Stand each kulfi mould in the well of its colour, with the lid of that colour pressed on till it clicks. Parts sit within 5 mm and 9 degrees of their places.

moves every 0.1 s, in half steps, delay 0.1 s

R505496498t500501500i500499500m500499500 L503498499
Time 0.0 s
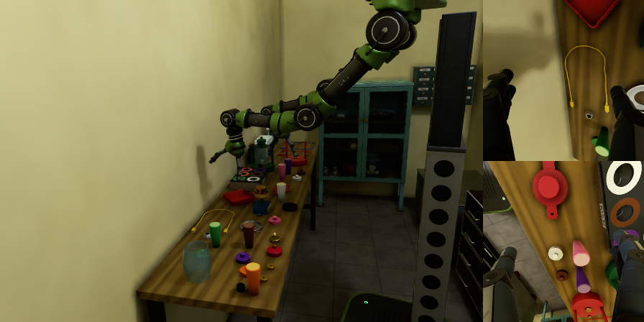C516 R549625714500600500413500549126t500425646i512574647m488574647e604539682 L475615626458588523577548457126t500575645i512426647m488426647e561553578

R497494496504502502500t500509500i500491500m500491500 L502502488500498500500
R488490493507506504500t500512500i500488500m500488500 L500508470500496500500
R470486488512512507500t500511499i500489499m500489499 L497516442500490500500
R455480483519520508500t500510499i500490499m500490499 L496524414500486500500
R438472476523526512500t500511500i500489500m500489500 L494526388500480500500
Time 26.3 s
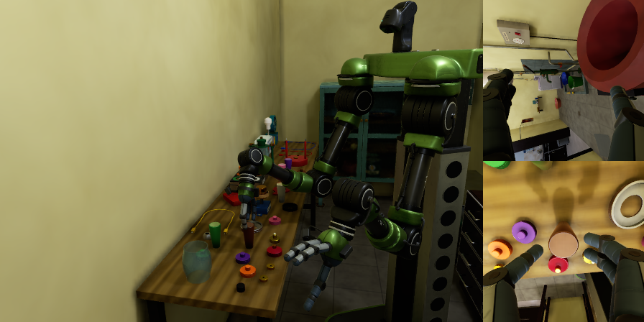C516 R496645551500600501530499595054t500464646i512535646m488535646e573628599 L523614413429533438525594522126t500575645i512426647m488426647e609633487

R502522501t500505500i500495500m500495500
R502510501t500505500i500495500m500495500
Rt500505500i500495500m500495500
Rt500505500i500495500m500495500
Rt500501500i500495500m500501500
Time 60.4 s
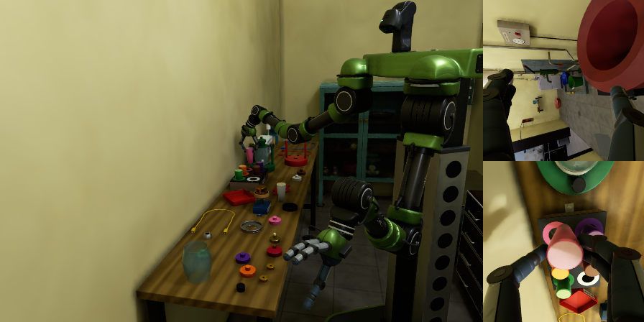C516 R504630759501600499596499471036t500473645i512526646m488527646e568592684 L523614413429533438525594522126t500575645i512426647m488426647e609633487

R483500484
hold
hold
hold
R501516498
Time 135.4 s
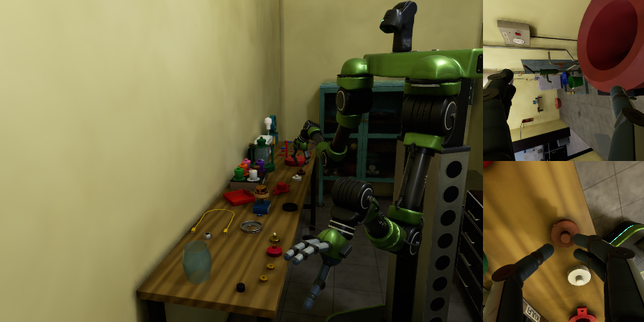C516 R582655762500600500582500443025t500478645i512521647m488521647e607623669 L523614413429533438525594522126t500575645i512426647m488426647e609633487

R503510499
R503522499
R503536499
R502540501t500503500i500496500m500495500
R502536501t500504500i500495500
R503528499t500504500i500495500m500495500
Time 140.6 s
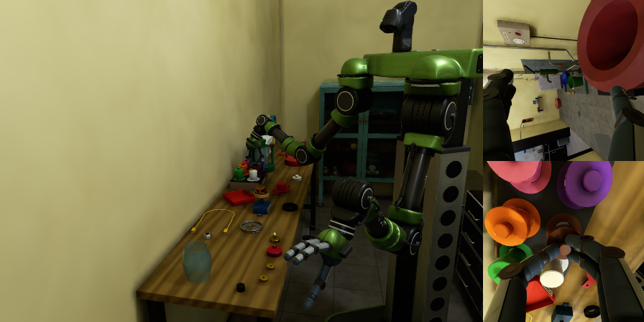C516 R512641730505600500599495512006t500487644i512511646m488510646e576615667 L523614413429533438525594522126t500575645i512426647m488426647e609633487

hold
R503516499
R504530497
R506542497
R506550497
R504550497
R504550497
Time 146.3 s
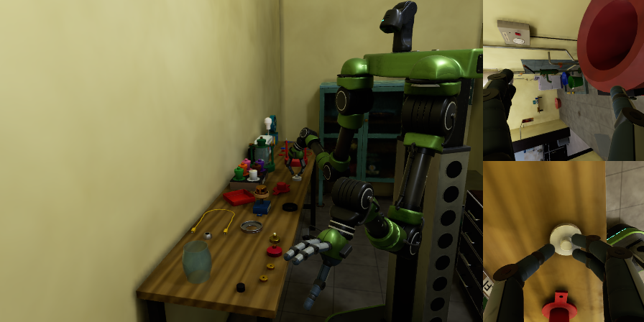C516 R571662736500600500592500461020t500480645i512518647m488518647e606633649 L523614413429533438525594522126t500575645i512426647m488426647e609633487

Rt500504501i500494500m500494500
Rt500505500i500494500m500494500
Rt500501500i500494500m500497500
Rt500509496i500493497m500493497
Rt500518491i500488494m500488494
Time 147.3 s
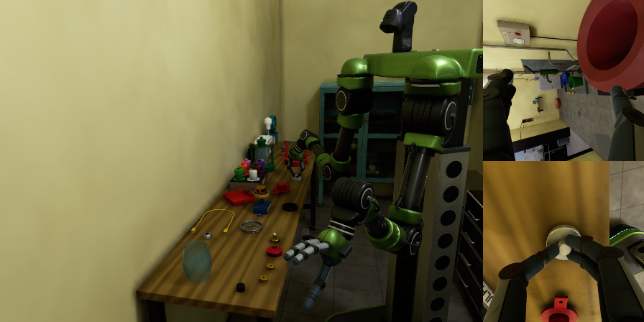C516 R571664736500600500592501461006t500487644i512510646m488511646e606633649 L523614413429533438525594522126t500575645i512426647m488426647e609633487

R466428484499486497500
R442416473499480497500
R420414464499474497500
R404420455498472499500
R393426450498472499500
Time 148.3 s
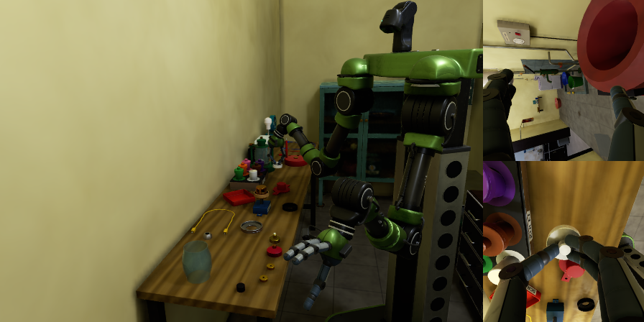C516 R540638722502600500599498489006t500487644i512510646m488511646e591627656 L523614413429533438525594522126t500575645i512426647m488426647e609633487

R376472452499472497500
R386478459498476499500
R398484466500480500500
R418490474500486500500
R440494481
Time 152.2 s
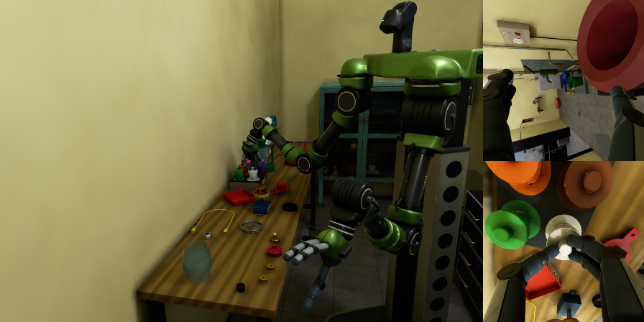C516 R507641711505600500599495511010t500486644i512512646m488513646e575622656 L523614413429533438525594522126t500575645i512426647m488426647e609633487

Rt500494501i500508500m500506500
Rm500506500
hold
Rt500498501i500502501m500502501
hold
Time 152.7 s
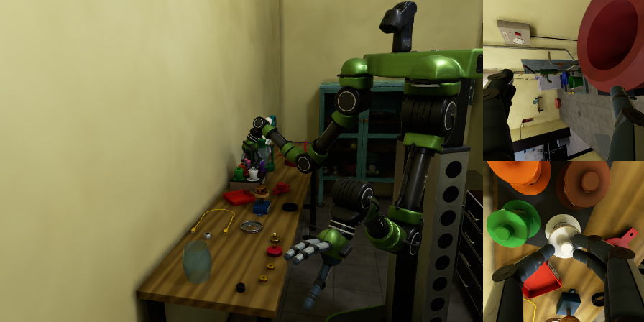C516 R507640711505600500599495511025t500479645i512521646m488521646e575621657 L523614413429533438525594522126t500575645i512426647m488426647e609633487

R503490499t500490501i500509501m500509501
R503476499t500488500i500512500m500512500
R507454495
R518432487
R531416476t500498500
R546404465
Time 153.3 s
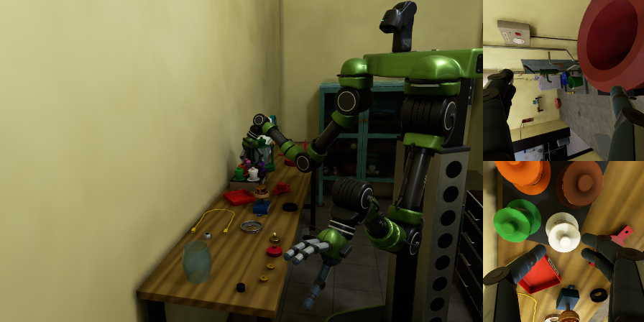C516 R508635710505600500599495511048t500467645i512532647m488532647e574620658 L523614413429533438525594522126t500575645i512426647m488426647e609633487

R556410455
R565422446
R566444445
R555466452
R536486467
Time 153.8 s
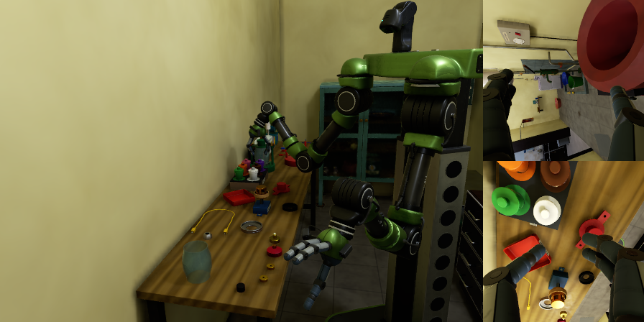C516 R518618702505600501599495511049t500466645i512533647m488533647e576621658 L523614413429533438525594522126t500575645i512426647m488426647e609633487

hold
hold
hold
hold
hold
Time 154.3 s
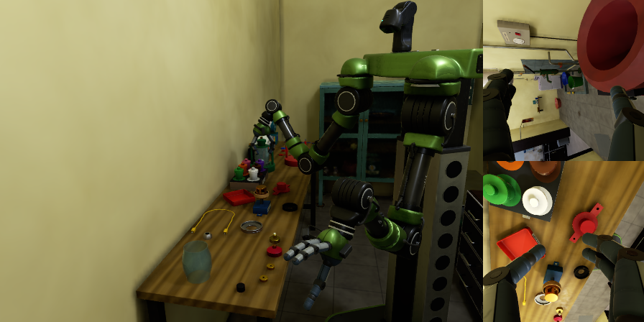C516 R522616698505600500599495511049t500466645i512533647m488533647e577622656 L523614413429533438525594522126t500575645i512426647m488426647e609633487

hold
hold
hold
hold
hold
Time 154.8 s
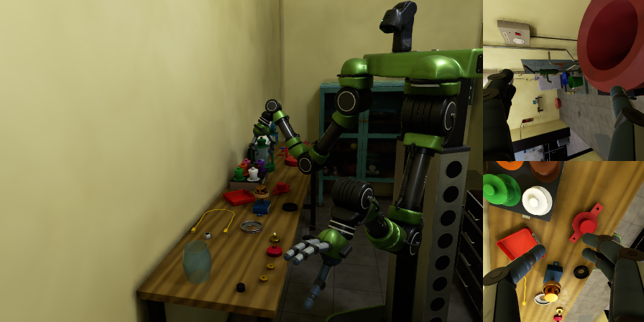C516 R522616698505600500599495511049t500466645i512533647m488533647e577622656 L523614413429533438525594522126t500575645i512426647m488426647e609633487

hold
hold
hold
hold
hold
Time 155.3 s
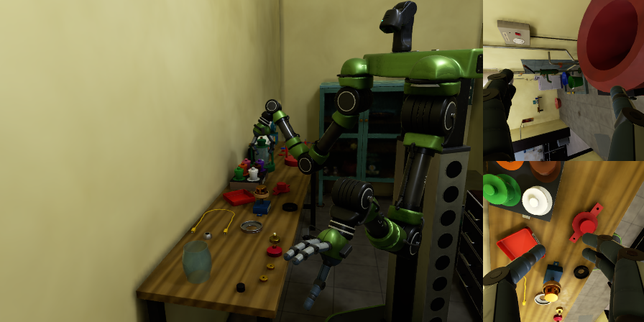C516 R522616698505600500599495511049t500466645i512533647m488533647e577622656 L523614413429533438525594522126t500575645i512426647m488426647e609633487

done
